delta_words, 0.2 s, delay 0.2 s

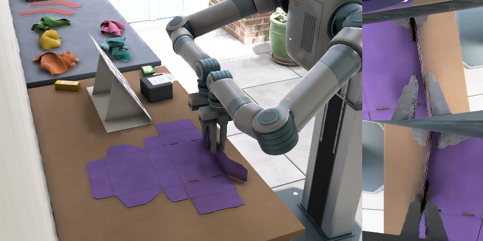R 83 908 1392, 0 100 0, -96 0 -29, 9. L 117 901 1283, 0 100 0, 96 0 30, 20. Base. Camera 959, -1 52 85, 100 1 0

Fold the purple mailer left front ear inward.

R right 0 tipaway 0 close 9 L right 37 up 60 near 36 tipaway 0 close 14 B500500500
